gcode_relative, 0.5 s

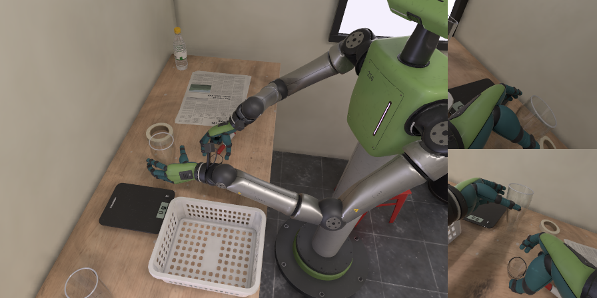R 591 -83 85, 16 29 -94, 89 -45 2, 66, tips 15 6 124, 24 87 126, 6 87 125, -10 40 66, -21 39 60. L 760 -46 157, 36 -91 -22, -93 -37 0, 96, tips 15 12 123, 21 -106 124, 4 -106 125, -13 -107 122, -28 -104 102. Camera 682 617 893, -11 -66 -74, -98 18 -1

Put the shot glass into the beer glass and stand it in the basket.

T1 G91 G1 X-0.5 Y1.4 Z-30.1 A-0.1 B0.1 C0.5 S66.2
T2 G91 G1 X11.3 Y-29.6 Z-7.3 A-0.1 B0.3 C-0.2 S96.0
